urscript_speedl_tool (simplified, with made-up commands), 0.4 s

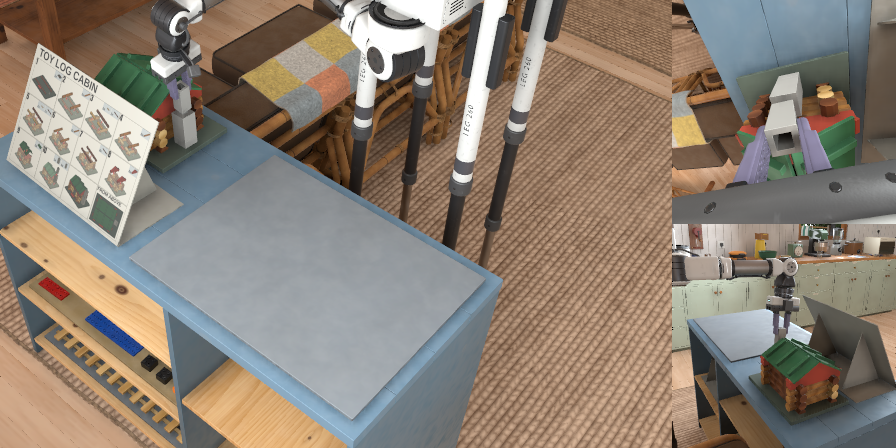R -308 1177 1636, -1 98 20, -65 15 -75, 30. Base. Camera 1360, 3 70 71, 100 -5 0

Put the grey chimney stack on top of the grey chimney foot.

speedl(in_tool([-0.011, -0.010, 0.015, -0.33, 0.32, -0.03]), a=5)
rq_move(255)
set_base([0.000, 0.000, 0.000])
